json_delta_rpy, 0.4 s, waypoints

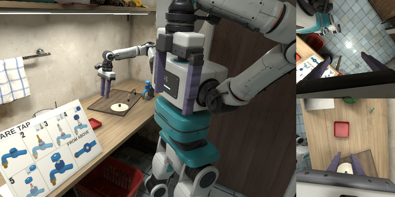R 286 -509 163, 14 4 -99, 35 -94 1, 40. L 311 312 497, 0 0 -100, 0 100 0, 128. Base. Camera 584 714 707, -41 -81 -41, -90 43 5

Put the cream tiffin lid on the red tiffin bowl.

{"right": {"position": {"x": -121.2, "y": -75.4, "z": -51.0}, "rotation": {"roll": 0.1, "pitch": 0.0, "yaw": -17.7}}, "left": {"position": {"x": 0.0, "y": 0.0, "z": 0.1}, "rotation": {"roll": 0.0, "pitch": -0.1, "yaw": 0.0}}, "base": {"forward": -0.2, "left": 0.0, "turn_left": 0.0}}
